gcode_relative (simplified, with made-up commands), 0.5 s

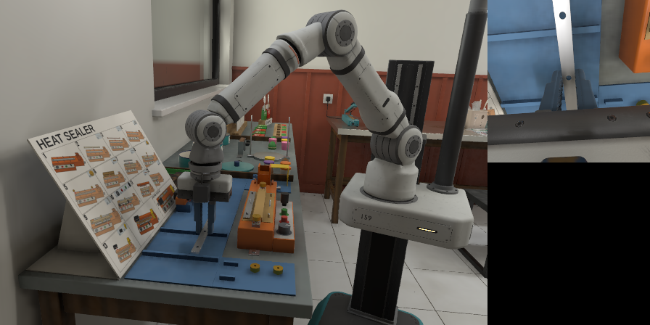R 558 -339 850, 0 0 -100, -35 94 0, 15. Base. Camera 1154 49 1201, -86 -43 -27, -45 89 3

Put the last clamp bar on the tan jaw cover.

G91 G1 X-86.3 Y39.0 Z38.3 A0.0 B0.0 C0.0 S0.5
